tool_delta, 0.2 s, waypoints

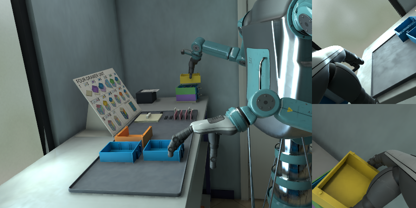R 198 225 1597, -21 98 0, 11 2 99, 96, tips 16 -17 121, 21 110 121, 5 110 125. L 68 301 613, -42 91 0, 91 42 -2, 96, tips 15 12 123, 21 -106 124, 4 -106 125. Base. Camera 1184, -2 23 97, 100 9 0

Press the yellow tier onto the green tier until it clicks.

R495520505496500518500t498532503i499465505m500473502 L500500500 B500500500
